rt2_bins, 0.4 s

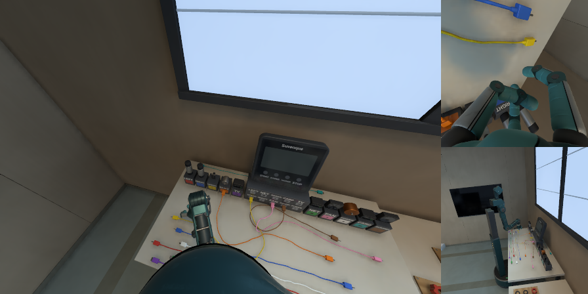R 433 100 78, 43 45 -78, 53 58 62, 37, tips 0 30 106, 22 13 152, -22 13 153. Base. Head -8 45. Camera 110 -12 848, 70 -10 -71, -14 -99 0

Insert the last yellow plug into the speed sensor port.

0 127 164 118 128 129 183 191 128 128 128 128 128 128 128 128 128 128 128 128 128 128
